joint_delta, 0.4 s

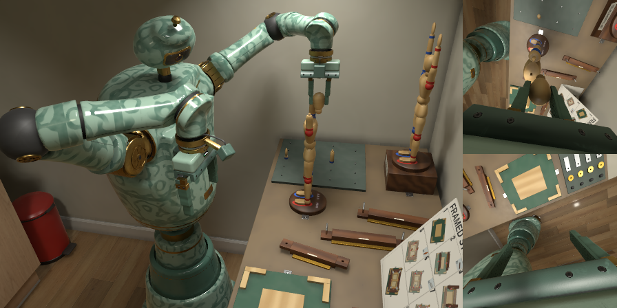R joints 7 127 25 131 164 -99 77, 299 -290 407, 1 0 -100, -1 -100 0, 110. L joints 132 52 -105 104 -95 108 -66, 445 231 404, 4 -18 -98, 99 14 1, 35. Torso joints 354. Base. Camera 665 -896 953, -36 76 -54, 92 38 -7

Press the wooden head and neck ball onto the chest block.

R502499499500501499500500 L505506507547517483549490 B500500500
